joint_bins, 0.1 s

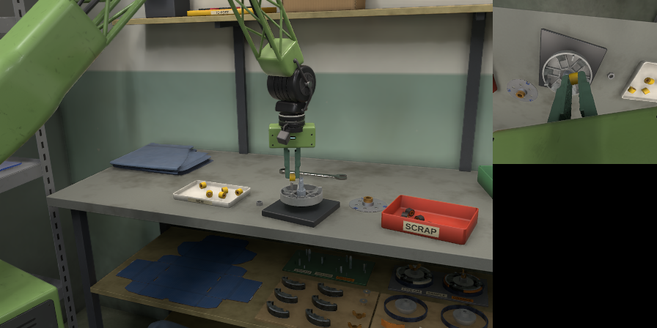R joints 7 45 102 0 33 -39, 863 -97 101, 0 0 -100, -53 85 0, 13. Torso joints 725. Base. Camera -145 -722 511, 76 58 -30, 60 -80 -4

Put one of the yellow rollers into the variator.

130 130 127 126 128 129 0 128 128 128 128
